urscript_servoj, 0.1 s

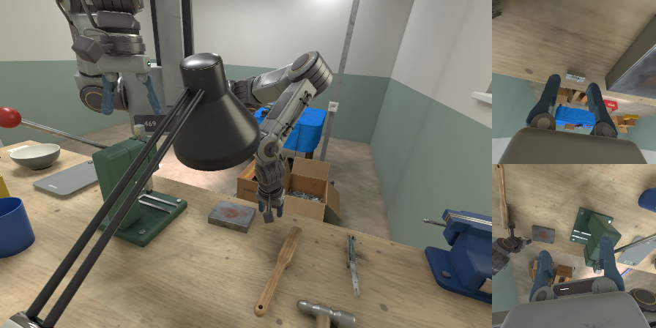R joints 163 -4 39 85 35 -76 5, 364 -50 1250, 0 0 -100, 0 -100 0, 72. L joints 119 28 31 116 57 -21 -49, 277 270 929, -32 20 -93, -53 -85 0, 40. Torso joints 546. Base. Camera 821 78 1356, -88 17 -44, 17 98 5
servoj([2.8368, -0.0713, 0.6874, 1.4908, 0.6078, -1.3264, 0.0843]) # right
rq_move(0) # right
servoj([2.0715, 0.4947, 0.5456, 2.0231, 0.9999, -0.3676, -0.8587]) # left
rq_move(113) # left
set_torso([0.546])
set_base([0.000, 0.000, 0.0000])

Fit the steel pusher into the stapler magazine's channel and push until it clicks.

servoj([2.0360, 0.4877, 0.5383, 2.0052, 0.9818, -0.3434, -0.8584]) # left
set_base([0.000, 0.000, 0.0001])
